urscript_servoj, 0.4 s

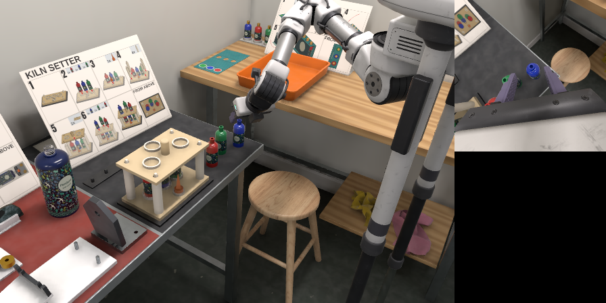R joints 25 106 -102 142 -116 103 141, 595 149 922, 61 -27 -74, -41 -91 -1, 56. Torso joints 635. Camera -136 999 1564, 56 -60 -57, -72 -69 3
servoj([0.4290, 1.8545, -1.7723, 2.4720, -2.0161, 1.7961, 2.4667])
rq_move(126)
set_torso([0.635])

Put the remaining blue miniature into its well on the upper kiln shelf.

servoj([0.4335, 1.8394, -1.8148, 2.4672, -2.0587, 1.7797, 2.4673])
